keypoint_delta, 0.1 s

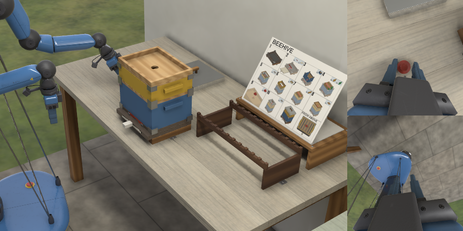R -480 1235 1878, 1 100 0, 31 -1 -95, 28. L -235 1321 2398, 50 86 4, 7 0 -100, 40. Base. Camera 1381, 0 54 84, 100 -1 0

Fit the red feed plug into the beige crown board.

R500500500 L500524499500500499500500499 B500500500
